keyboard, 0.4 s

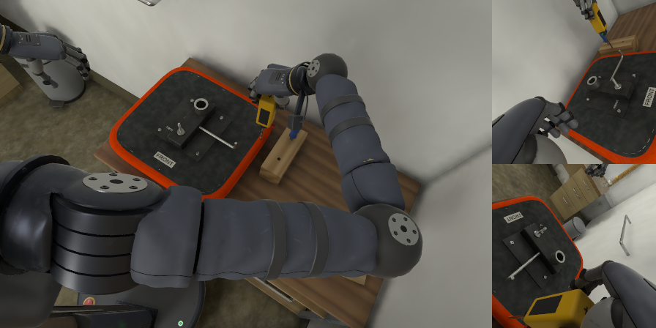R 95 610 461, 11 97 24, -91 0 41, 36, tips 15 21 124, 24 73 126, 6 73 125, -10 42 56, -22 42 51. L -402 603 505, 9 99 4, -92 10 -37, 61, tips 15 -9 125, 21 -85 126, 4 -85 125, -12 -86 122, -27 -88 109. Base. Camera 902, 5 90 43, 100 -6 0

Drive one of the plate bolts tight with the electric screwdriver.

R> a71 r1 w56 q7 x15
